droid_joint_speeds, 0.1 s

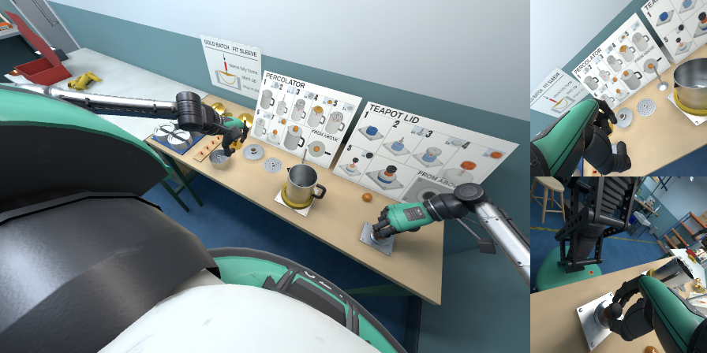R joints 39 37 -48 71 88 -90 -105, 418 -200 864, 0 1 -100, -56 83 0, 24, tips 15 27 124, 24 66 125, 6 65 125, -10 40 64, -21 39 57. L joints 50 98 -73 134 43 -44 58, 373 327 1013, 1 0 -100, -100 0 -1, 20, tips 16 -22 107, 17 -71 107, 6 -44 74, -10 -40 66, -22 -39 60. Torso joints 385. Base. Head 31 54. Camera 70 38 1433, 49 30 -82, 51 -86 -1

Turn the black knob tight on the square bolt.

[-0.56, 0.39, 0.39, 0.65, 0.04, 0.85, 1.21, 0.91, -0.001, 0.023, -0.011, 0.003, -0.012, -0.011, 0.001, -0.016, -0.003, 0.000, 0.000, -0.023, 0.005, 0.001, -0.023, 0.00, 0.00, 0.00, 0.00, 0.00, -0.01, 0.00, 0.78, 0.000, 0.000, 0.000, 0.000, 0.000, 0.000, 0.000, 0.000, 0.000, 0.000, 0.000, 0.000, 0.000, 0.000, 0.000, 0.000, 0.000, 0.000, 0.00, 0.00, 0.00]
